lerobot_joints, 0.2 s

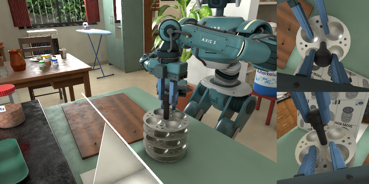R joints 64 -4 -79 84 11 -46 -124, 515 246 952, 65 68 -34, 72 -69 0, 28. L joints 92 42 -76 75 87 -105 50, 548 279 1003, 1 0 -100, -28 96 -1, 32. Torso joints 347. Base. Camera 911 763 1270, -44 -82 -38, -88 48 -3
{"right_j1.pos": 63.7, "right_j2.pos": -3.9, "right_j3.pos": -79.5, "right_j4.pos": 84.0, "right_j5.pos": 10.6, "right_j6.pos": -46.5, "right_j7.pos": -124.1, "right_grip.pos": 25, "left_j1.pos": 91.5, "left_j2.pos": 41.9, "left_j3.pos": -75.7, "left_j4.pos": 75.3, "left_j5.pos": 87.2, "left_j6.pos": -104.7, "left_j7.pos": 49.5, "left_grip.pos": 29, "t1.pos": 347.3, "forward.pos": 0.0, "left.pos": 0.0, "turn_left.pos": 0.0}

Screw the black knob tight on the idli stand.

{"right_j1.pos": 63.7, "right_j2.pos": -3.9, "right_j3.pos": -79.5, "right_j4.pos": 84.1, "right_j5.pos": 10.6, "right_j6.pos": -46.6, "right_j7.pos": -124.1, "right_grip.pos": 25, "left_j1.pos": 91.9, "left_j2.pos": 42.0, "left_j3.pos": -76.4, "left_j4.pos": 75.6, "left_j5.pos": 87.4, "left_j6.pos": -104.4, "left_j7.pos": 22.2, "left_grip.pos": 0, "t1.pos": 347.0, "forward.pos": 0.0, "left.pos": 0.1, "turn_left.pos": 0.0}
